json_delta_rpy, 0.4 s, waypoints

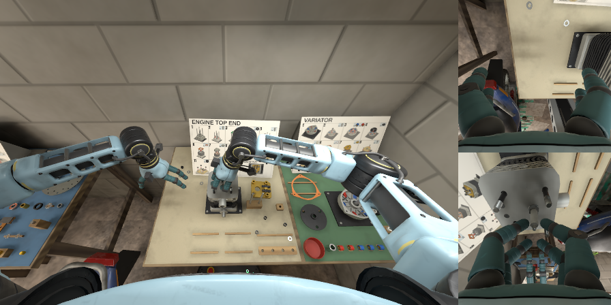R 390 40 1026, 0 34 -94, -100 7 2, 16, tips 18 -16 131, 19 16 131, -19 11 129, -19 -12 129. L 398 245 1004, -1 0 -100, 0 -100 0, 112, tips 19 77 124, 19 -77 124, -19 -77 124, -19 77 125. Base. Head 0 52. Camera 129 1 1526, 62 0 -79, 0 -100 0

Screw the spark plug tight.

{"right": {"position": {"x": -14.5, "y": -6.3, "z": 0.8}, "rotation": {"roll": 0.5, "pitch": 0.2, "yaw": 64.7}, "grip": 0.16, "thumb": {"thumb_x": 0.0, "thumb_y": -1.4, "thumb_z": 0.0}, "index": {"index_x": 0.0, "index_y": 0.6, "index_z": 0.0}, "middle": {"middle_x": 0.0, "middle_y": 4.8, "middle_z": 2.4}, "ring": {"ring_x": 0.0, "ring_y": -5.0, "ring_z": 2.0}}, "left": {"position": {"x": 0.1, "y": 0.2, "z": 0.0}, "thumb": {"thumb_x": -0.1, "thumb_y": 0.7, "thumb_z": -0.6}, "index": {"index_x": 0.0, "index_y": -0.1, "index_z": -0.1}, "middle": {"middle_x": 0.0, "middle_y": -0.1, "middle_z": -0.2}, "ring": {"ring_x": 0.0, "ring_y": 0.1, "ring_z": -0.1}}, "base": {"forward": 0.1, "left": 0.0, "turn_left": 0.0}}
